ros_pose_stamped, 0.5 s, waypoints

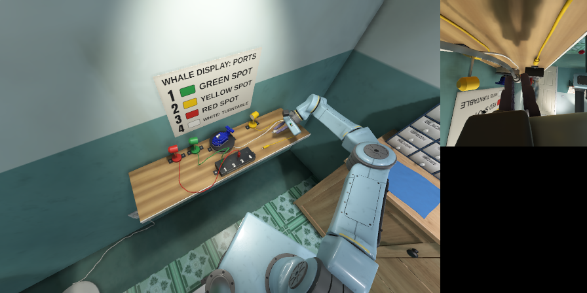R 618 271 68, -49 52 -70, -50 -82 -27, 11. Base. Head 33 55. Camera 1 223 691, 48 31 -82, 54 -84 0
pose: {position: {x: 0.6180, y: 0.2714, z: 0.0685}, orientation: {x: -0.899, y: 0.199, z: 0.322, w: 0.220}}
gripper: {position: 0.0114}
base: {forward: 0.0000, left: 0.0000, turn_left: 0.000}
head: {pan: 0.568, tilt: 0.960}

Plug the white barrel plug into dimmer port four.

pose: {position: {x: 0.5798, y: 0.2771, z: 0.0980}, orientation: {x: -0.903, y: -0.033, z: 0.205, w: 0.375}}
gripper: {position: 0.0000}
base: {forward: -0.0001, left: 0.0001, turn_left: 0.000}
head: {pan: 0.566, tilt: 0.960}
